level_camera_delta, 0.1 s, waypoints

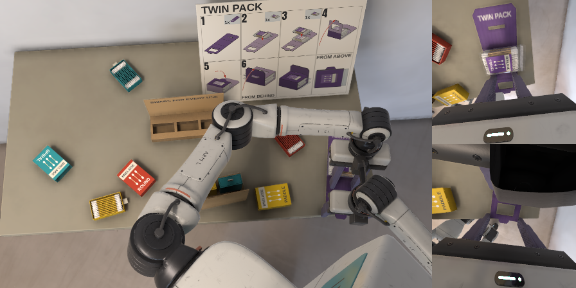R 315 1135 172, 0 100 0, 100 0 -10, 80. L 324 1131 250, -2 96 -28, 100 0 -10, 43. Base. Camera 1147, -1 95 30, 100 1 0

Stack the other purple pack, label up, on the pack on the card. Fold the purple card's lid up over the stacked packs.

R501502500500500500496 L500502500500500500499 B500500500
